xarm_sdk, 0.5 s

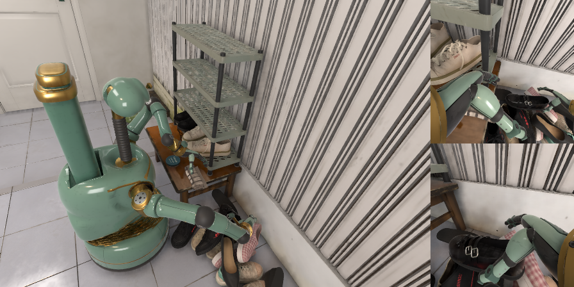R 467 -288 221, -1 66 -76, 100 -3 -5, 81, tips 13 -19 98, 18 98 99, 3 99 100. L 346 -74 414, 15 -76 -64, -85 -42 30, 81, tips 13 18 99, 18 -97 99, 3 -97 101. Camera -4 -727 1150, 42 66 -62, 88 -47 9
right.set_servo_cartesian([467.1, -288.4, 220.9, -176.5, -40.8, 85.8])
right.set_gripper_position(850)
right.move_thumb(12.8, -19.0, 98.3)
right.move_index(17.6, 98.0, 99.2)
right.move_middle(3.3, 98.9, 100.1)
left.set_servo_cartesian([346.1, -74.3, 414.3, 154.4, -45.2, -44.8])
left.set_gripper_position(850)
left.move_thumb(13.0, 18.5, 99.2)
left.move_index(17.7, -97.1, 99.4)
left.move_middle(3.4, -97.4, 100.6)

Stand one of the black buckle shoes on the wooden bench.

right.set_servo_cartesian([466.4, -256.2, 175.6, -174.7, -39.9, 85.1])
right.move_thumb(12.6, -18.9, 98.6)
right.move_index(17.5, 97.6, 99.4)
right.move_middle(3.3, 99.1, 100.0)
left.set_servo_cartesian([346.6, -73.7, 414.1, 154.4, -45.2, -44.8])
left.move_thumb(13.0, 18.7, 99.2)
left.move_index(17.6, -96.7, 100.1)
left.move_middle(3.4, -98.1, 101.1)
